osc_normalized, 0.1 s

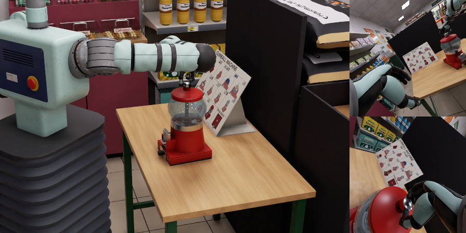R 520 -221 302, 0 0 -100, 97 -23 1, 14, tips 9 21 90, 18 58 92, 6 38 53. L 404 336 372, 11 -34 -93, -88 41 -25, 44, tips 12 -11 105, 18 -67 105, 3 -68 105. Base. Camera -1063 -1230 1037, 75 51 -42, 56 -83 0

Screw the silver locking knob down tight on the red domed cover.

[-0.001, 0.004, 0.001, 0.000, 0.001, 0.012, 1.00, 0.000, 0.000, 0.000, 0.000, 0.000, 0.000, 0.000, 0.000, 0.000, 0.000, 0.000, 0.000, 0.000, 0.000, 0.000, -0.09, 0.000, 0.000, 0.000, 0.000, 0.000, 0.000, 0.000, 0.000, 0.000, 0.000, 0.000, 0.000]
